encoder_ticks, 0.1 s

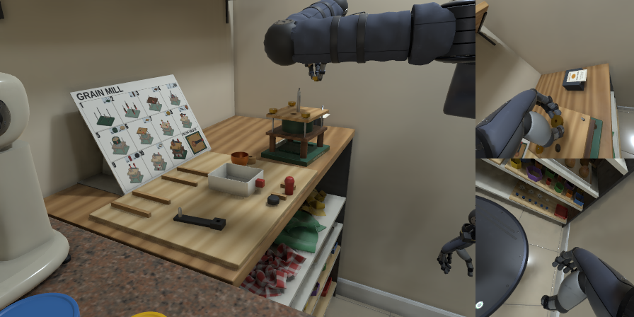R joints -23 12 -8 48 27 -10 -13, 96 -291 488, -37 0 -93, 93 0 -37, 60, tips 15 9 125, 21 84 126, 4 85 125, -12 85 122, -28 87 109. L joints 85 29 -73 108 62 -81 48, 534 20 1168, 0 1 -100, -88 47 0, 19, tips 16 -30 124, 24 -62 125, 7 -65 125, -10 -43 55, -22 -42 51. Torso joints 802. Camera -155 956 1308, 71 -61 -35, -65 -76 -1
1783,2182,1960,2600,2350,1938,1902,60,15,9,125,21,84,126,4,85,125,-12,85,122,-28,87,109,3016,2382,1216,3275,2757,1130,2594,19,16,-30,124,24,-62,125,7,-65,125,-10,-43,55,-22,-42,51,802

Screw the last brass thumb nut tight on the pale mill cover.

1777,2178,1969,2609,2343,1932,1903,60,15,9,125,21,84,126,4,84,125,-12,85,122,-27,87,109,2996,2323,1177,3268,2681,1108,2703,4,18,-46,119,23,-56,123,6,-56,122,-10,-44,55,-21,-42,51,801
